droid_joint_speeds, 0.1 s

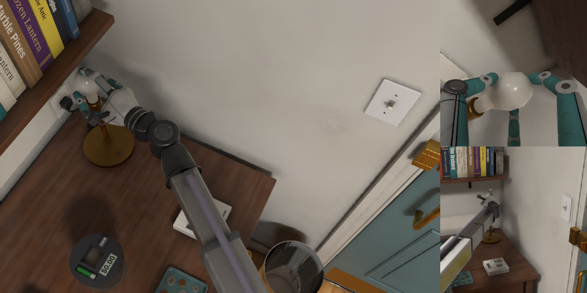R joints -53 138 144 91 -25 -30, 537 817 318, 21 98 1, 85 -19 49, 58, tips 0 -36 145, 30 18 145, -34 20 146. Torso joints 596. Camera 84 285 1161, 46 18 -87, 44 -90 4

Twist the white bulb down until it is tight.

[-0.45, -0.017, -0.018, -0.33, 1.73, 0.33, 0.70, 0.000, 0.000, 0.000, 0.000, 0.000, 0.000, 0.000, 0.000, 0.000, -0.001]
